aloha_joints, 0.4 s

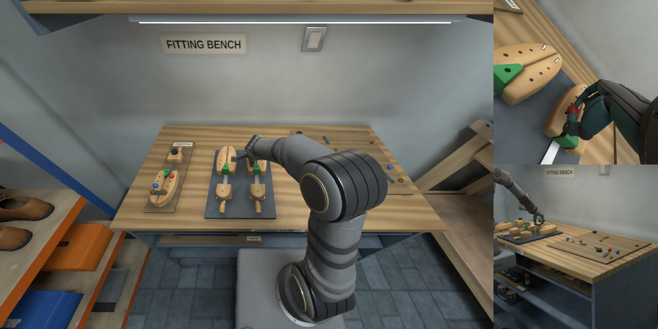R joints -14 15 7 113 -41 21 54, 508 139 68, 0 0 -100, 100 0 0, 8, tips 14 24 91, 15 52 92, 5 38 53. Torso joints 474. Base. Head 0 49. Camera 17 159 622, 65 0 -76, 0 -100 0
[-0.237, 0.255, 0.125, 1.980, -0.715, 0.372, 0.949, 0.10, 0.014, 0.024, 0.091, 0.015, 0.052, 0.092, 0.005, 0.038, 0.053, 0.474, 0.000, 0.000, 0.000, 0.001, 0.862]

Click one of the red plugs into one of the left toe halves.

[-0.212, 0.268, 0.154, 1.990, -0.773, 0.361, 1.004, 0.00, 0.015, 0.031, 0.088, 0.016, 0.045, 0.089, 0.005, 0.037, 0.053, 0.474, 0.000, 0.000, 0.000, 0.001, 0.862]
